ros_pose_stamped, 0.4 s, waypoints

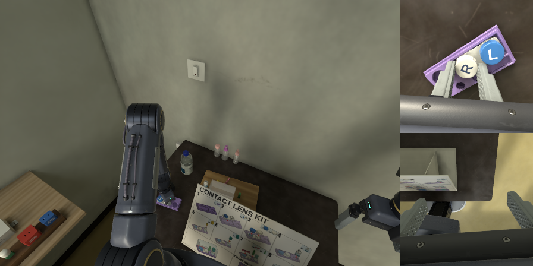R 337 -277 1121, 0 0 -100, 0 -100 0, 110. L 358 347 738, 0 0 -100, 55 84 0, 30. Base. Camera 48 33 1588, 66 29 -69, 40 -91 0
right_pose: {position: {x: 0.3375, y: -0.2769, z: 1.1206}, orientation: {x: 1.000, y: 0.000, z: -0.001, w: 0.000}}
right_gripper: {position: 0.1100}
left_pose: {position: {x: 0.3579, y: 0.3465, z: 0.7382}, orientation: {x: -0.284, y: -0.959, z: 0.000, w: 0.000}}
left_gripper: {position: 0.0297}
base: {forward: 0.0000, left: 0.0000, turn_left: 0.000}

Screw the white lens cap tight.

right_pose: {position: {x: 0.3375, y: -0.2770, z: 1.1205}, orientation: {x: 1.000, y: 0.000, z: -0.001, w: 0.000}}
left_pose: {position: {x: 0.3575, y: 0.3459, z: 0.7379}, orientation: {x: -0.297, y: -0.955, z: 0.000, w: 0.001}}
left_gripper: {position: 0.0186}
base: {forward: 0.0001, left: -0.0001, turn_left: 0.000}
